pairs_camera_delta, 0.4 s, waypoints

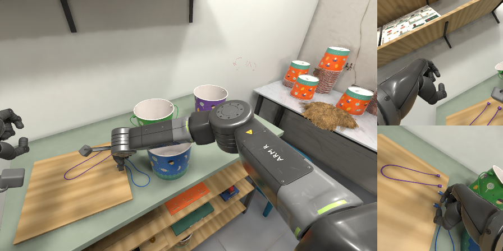R -261 149 687, -13 82 56, -39 -56 73, 9, tips 17 30 106, 18 64 108, 7 43 74, -10 40 66, -22 39 59. L -395 18 433, -13 0 99, 24 97 3, 9, tips 17 -30 107, 18 -64 108, 6 -43 74, -10 -40 66, -21 -39 60. Base. Camera 566, 2 -79 -61

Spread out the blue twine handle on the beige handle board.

R: position x=-5 y=+15 z=+15 rotation rx=+0.0 ry=-1.2 rz=-0.4 grip=-7 thumb thumb_x=+0 thumb_y=+5 thumb_z=+0 index index_x=+0 index_y=-5 index_z=+0 middle middle_x=+0 middle_y=+0 middle_z=+0 ring ring_x=+0 ring_y=+0 ring_z=+0 little little_x=+0 little_y=+0 little_z=+0 | L: position x=+0 y=+0 z=+0 thumb thumb_x=+0 thumb_y=+0 thumb_z=+0 index index_x=+0 index_y=+0 index_z=+0 middle middle_x=+0 middle_y=+0 middle_z=+0 little little_x=+0 little_y=+0 little_z=+0 | base forward=+0 left=+0 turn_left=+0.0
